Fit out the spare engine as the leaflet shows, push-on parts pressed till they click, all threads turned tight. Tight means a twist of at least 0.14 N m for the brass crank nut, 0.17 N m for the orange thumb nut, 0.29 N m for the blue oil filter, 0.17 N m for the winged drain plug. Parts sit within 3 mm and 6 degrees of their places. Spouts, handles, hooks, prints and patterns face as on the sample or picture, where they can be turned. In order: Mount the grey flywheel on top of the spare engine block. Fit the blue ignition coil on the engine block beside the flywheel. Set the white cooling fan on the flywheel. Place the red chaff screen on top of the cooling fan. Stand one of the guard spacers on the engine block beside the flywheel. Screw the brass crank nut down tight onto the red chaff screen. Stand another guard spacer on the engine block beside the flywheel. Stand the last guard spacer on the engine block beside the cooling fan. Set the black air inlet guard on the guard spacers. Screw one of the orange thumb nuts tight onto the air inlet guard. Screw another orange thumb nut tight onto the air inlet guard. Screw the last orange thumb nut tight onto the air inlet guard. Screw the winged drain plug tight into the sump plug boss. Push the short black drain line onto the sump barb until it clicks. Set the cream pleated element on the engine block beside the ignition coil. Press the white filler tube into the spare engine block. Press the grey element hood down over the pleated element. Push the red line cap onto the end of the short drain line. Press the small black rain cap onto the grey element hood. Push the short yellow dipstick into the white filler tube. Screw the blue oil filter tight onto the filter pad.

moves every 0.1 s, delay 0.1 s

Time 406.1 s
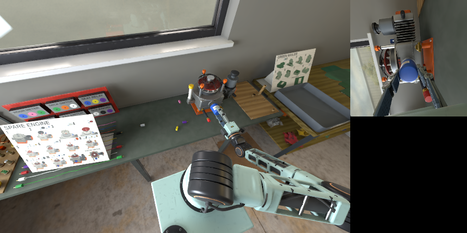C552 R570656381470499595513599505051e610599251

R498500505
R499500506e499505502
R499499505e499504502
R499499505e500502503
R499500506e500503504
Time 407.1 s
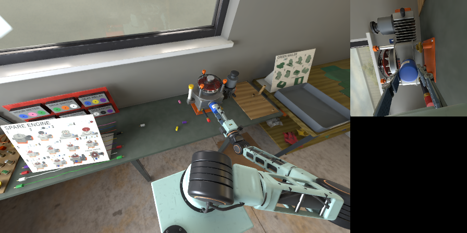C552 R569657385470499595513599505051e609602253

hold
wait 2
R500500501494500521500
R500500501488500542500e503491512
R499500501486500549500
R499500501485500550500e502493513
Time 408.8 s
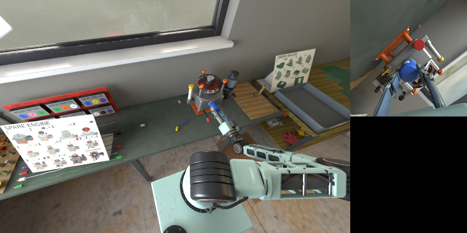C552 R569657385471499596419447475051e612590266

R499498501484502549500
R499498501484502550500e500496502
R499498501484501549500
R499498501483501550500e500494503
R500498501483501550500
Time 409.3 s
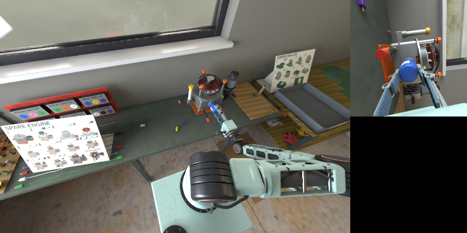C552 R569657385471500596507400502051e612588269

R500498501484500549500e500494503
R500498501484500549500
R500498501484500550500e500493504
R500498501484500550500
R500498501486500546500e500495505
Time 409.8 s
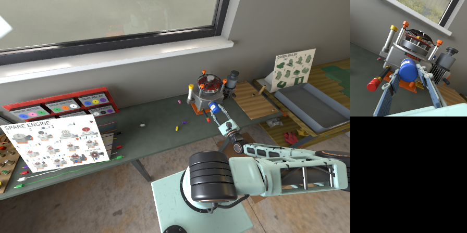C552 R569657385471501596578442524051e612586270

R500498501491500529500
hold
hold
hold
R500500500500500500500
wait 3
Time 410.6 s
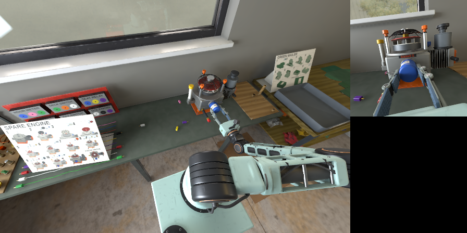C552 R569657385470501595594486530051e612584272

R500499500500500501513
R500499501501500498500
R500498500507500479500
R500500499513500458500e500502497
R500500499516500449500e501502494
R500500500516500448500e501502494
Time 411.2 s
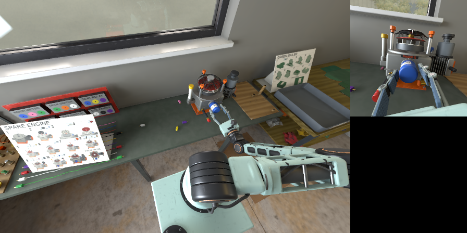C552 R569656385471501596585454526064e612585271

R500500500516500447500e500504495
R500500500516500446500
R501501500516500446500e500505495
R500501500516500447500
R500499500516499448500e500505494
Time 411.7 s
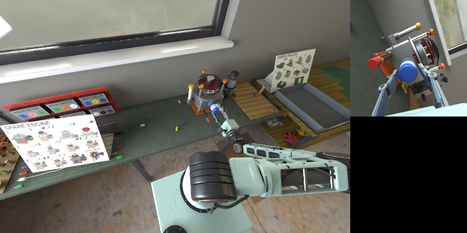C552 R569656385472501596505400502064e612587269

R499500500516499447500
R500500499516500446500
R500500500516500446500e500504493
R500500500516500447500
R500500500517500448500
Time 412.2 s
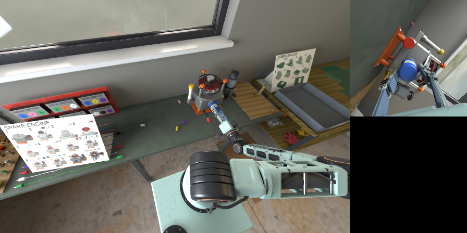C552 R569656385472499596415454475064e612590265

R500500500516500448500e500505493
R500500500516500446500
R500500499516500446500e499507492
R500500500516499447500
R500500500517500447500e499508491
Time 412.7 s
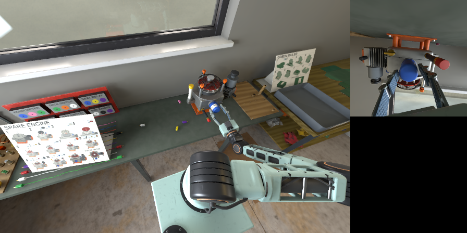C552 R569656385471498596414544475064e612593263

R500500500516500448500e498511489
R500500500516500447500
R500500500514500455460
R500500500503500491460e500501497
R500500500490500531460
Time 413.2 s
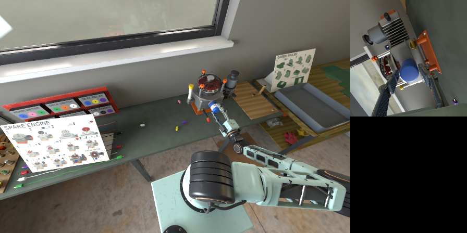C552 R569656385470498595490599499064e611597258

R500500500485500549460e502491509
R499498500485500553490
R499498500484500554490e501493509
R500497500484500554490
R500497500485501553500e500497507
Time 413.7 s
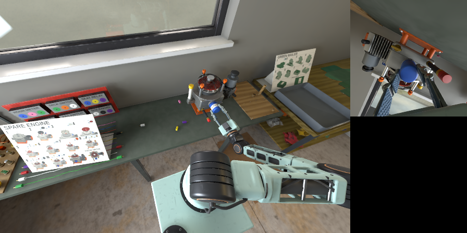C552 R569657385471499596423559477051e611592262

R500497500485501553500
R500497500485501553500e500498505
R500497500484502554500
R500497500484502553500e500498501
R500497501484502553500
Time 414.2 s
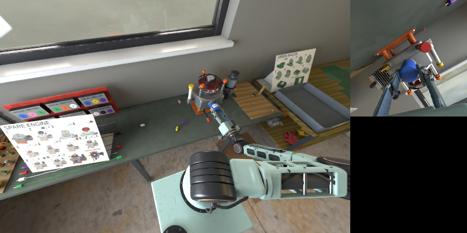C552 R569657385470500596417450474051e612588267

R500498501484503553500
R501498501484503552500e500498501
R501498501483502553500
R501498501483502553500e500496501
R501498501483502552500
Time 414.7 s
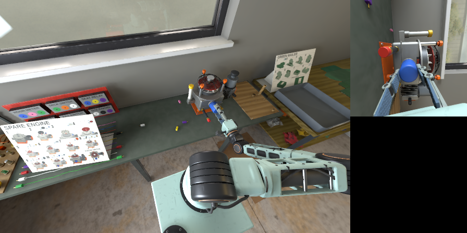C552 R569656385471500596489401497051e612587269

R501498501483501553500e500494503
R501498501483501553500
R501498501483501553500e500495503
R501498501483500553500
R500499500485500550500e501497503
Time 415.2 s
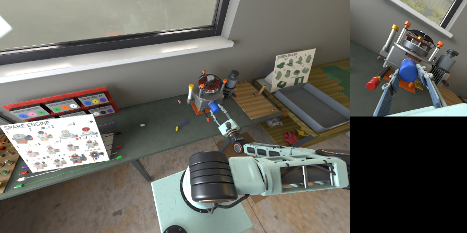C552 R569656385471501596576439524051e612585271

R500499500490500532500
hold
hold
hold
R500499500500500501513
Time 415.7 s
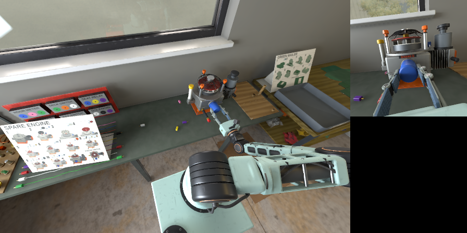C552 R569656385470501595594485530051e612584272

R500499500501500499500
R500500500506500479500
R500502500512500458500e501502495
R500501500515500450500
R500500499517500447500e500506495
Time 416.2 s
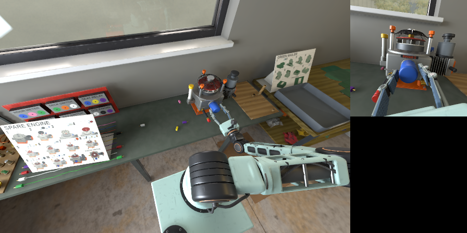C552 R569656385471501596585455527064e612584272

R500500500516500447500
R500501500516500447500e500505496
R500501500516499447500e500506495
R500500499516500448500
R500499500516500447500e500505494
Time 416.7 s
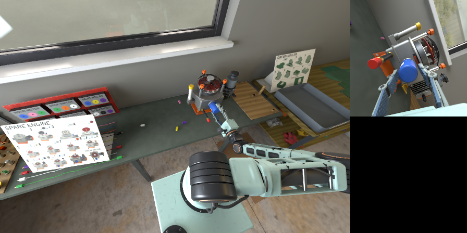C552 R569657385472500596495400499064e612588268

R500500500516500447500
R500500500516500446500
R500500500516500447500e500504495
R500500500516499447500
R500500500516500447500e500505493
